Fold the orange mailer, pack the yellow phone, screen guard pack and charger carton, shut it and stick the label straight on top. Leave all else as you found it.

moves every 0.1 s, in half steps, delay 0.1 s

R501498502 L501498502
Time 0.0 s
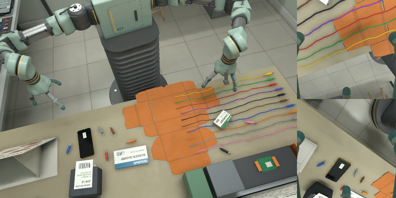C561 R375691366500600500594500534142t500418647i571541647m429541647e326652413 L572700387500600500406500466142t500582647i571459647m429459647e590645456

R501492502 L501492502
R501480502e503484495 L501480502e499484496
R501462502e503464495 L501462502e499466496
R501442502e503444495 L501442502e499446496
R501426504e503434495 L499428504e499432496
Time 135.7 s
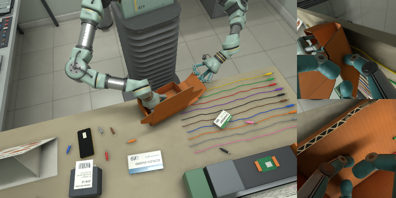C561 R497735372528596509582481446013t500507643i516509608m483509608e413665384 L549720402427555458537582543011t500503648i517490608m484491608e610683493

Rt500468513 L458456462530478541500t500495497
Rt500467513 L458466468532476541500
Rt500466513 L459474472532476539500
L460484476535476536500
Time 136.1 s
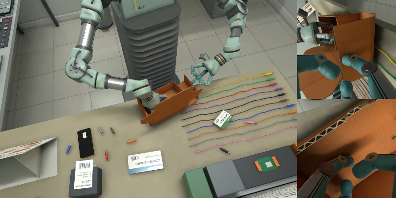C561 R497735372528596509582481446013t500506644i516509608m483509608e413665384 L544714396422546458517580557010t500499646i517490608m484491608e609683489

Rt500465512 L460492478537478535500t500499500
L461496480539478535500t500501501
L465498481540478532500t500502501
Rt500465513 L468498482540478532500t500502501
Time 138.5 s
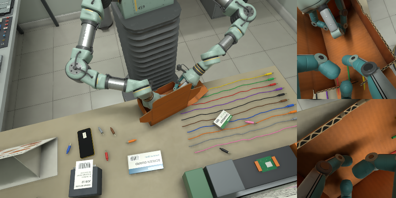C561 R497735371528596509582481446011t500503644i516509608m483509608e414665383 L522720385435568466453500588010t500500646i517490608m484490608e604665457

L504512501527498449500
L504510501526500451500
L504510501522500459500
Rt500462512 L502506501518500468500
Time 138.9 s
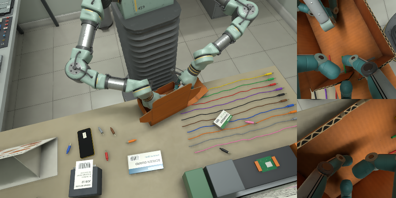C561 R497735371528595509582481446011t500503645i516509608m483509608e413665383 L523723385456586476452500588010t500500646i517490608m483490608e599654445

hold
hold
hold
Rt500463513
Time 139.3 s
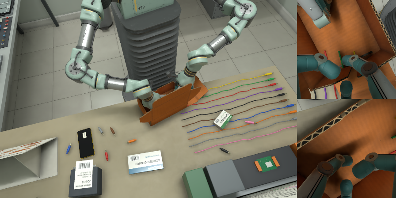C561 R497735371528595509582481446011t500503644i516509608m483509608e413665383 L524724385468593482452500588010t500500646i517490608m483490608e594649439

hold
hold
L500486500497508497500
Rt500464513 L501472502493518496500
L503456503485528492500
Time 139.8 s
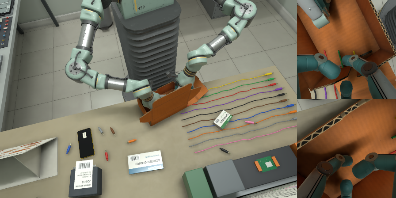C561 R497735371528595509582481446011t500503644i516509608m483509608e413665383 L524723385468593483454501589010t500500646i517490608m483490608e594649439

L507450504481536491500
L510456506476540488500
L514466504473542487500
L518478505471540487500
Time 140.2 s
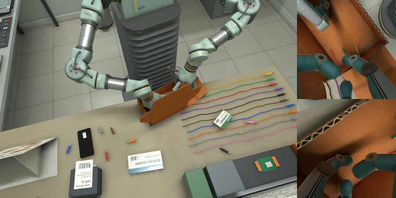C561 R497735371528595509582481446011t500503644i516509608m483509608e413665383 L525716386470593478473514595010t500500646i517490608m483490608e597644441

Rt500465513 L524488504469538486500
L526492505467536486500
L528496504465536485500
L528498504463534481500
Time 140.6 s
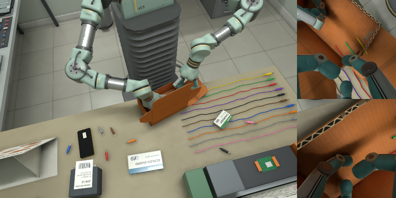C561 R497735371528595509582481446012t500504644i516509608m483509608e413665383 L529715386471591470491529595010t500500646i517490608m483490608e600645444

L526500503463532479500
Rt500465513 L523504502464530477500
L521510502466530474500
Rt500466512 L519522501467528472500
